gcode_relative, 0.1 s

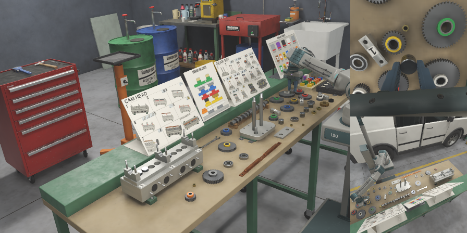R -351 -534 82, 1 0 -100, -1 -100 0, 29. Base. Camera 1735 461 906, -65 -65 -40, -68 73 -9

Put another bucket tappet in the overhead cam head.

G91 G1 X24.6 Y-1.3 Z12.3 A0.0 B0.0 C0.0 S18.6
